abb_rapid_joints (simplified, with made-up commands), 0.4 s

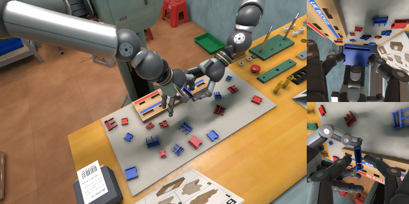R joints 120 30 -125 109 -29 22 -94, 525 5 150, 3 55 -84, 3 -84 -55, 23, tips 0 -21 145, 23 102 129, 0 19 146, -23 103 129. L joints 102 47 -115 108 -21 25 -17, 528 21 136, 0 -81 -59, 100 0 1, 42, tips 0 29 144, 23 -84 143, 0 -31 146, -23 -78 145. Torso joints 656. Base. Camera 841 -244 646, -56 20 -80, 48 87 -12
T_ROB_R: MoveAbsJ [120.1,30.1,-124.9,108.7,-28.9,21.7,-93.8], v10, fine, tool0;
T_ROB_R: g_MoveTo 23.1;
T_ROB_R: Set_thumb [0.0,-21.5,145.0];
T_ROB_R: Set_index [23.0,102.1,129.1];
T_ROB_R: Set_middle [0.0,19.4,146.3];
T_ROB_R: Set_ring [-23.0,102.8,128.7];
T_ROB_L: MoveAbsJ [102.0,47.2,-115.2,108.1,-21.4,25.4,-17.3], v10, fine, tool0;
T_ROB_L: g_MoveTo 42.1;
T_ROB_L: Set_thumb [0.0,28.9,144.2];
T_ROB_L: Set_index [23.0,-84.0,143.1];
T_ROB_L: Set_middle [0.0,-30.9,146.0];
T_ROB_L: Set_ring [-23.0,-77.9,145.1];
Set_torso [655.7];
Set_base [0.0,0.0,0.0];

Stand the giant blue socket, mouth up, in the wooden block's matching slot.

T_ROB_R: MoveAbsJ [120.0,29.9,-124.8,108.6,-28.8,21.6,-93.7], v10, fine, tool0;
T_ROB_R: g_MoveTo 9.6;
T_ROB_R: Set_thumb [0.0,-13.4,145.0];
T_ROB_R: Set_index [23.0,102.2,129.1];
T_ROB_R: Set_middle [0.0,12.6,146.3];
T_ROB_R: Set_ring [-23.0,102.9,128.6];
T_ROB_L: g_MoveTo 27.4;
T_ROB_L: Set_thumb [0.0,14.9,140.2];
T_ROB_L: Set_index [23.0,-88.5,140.0];
T_ROB_L: Set_middle [0.0,-7.9,139.9];
T_ROB_L: Set_ring [-23.0,-77.8,145.2];
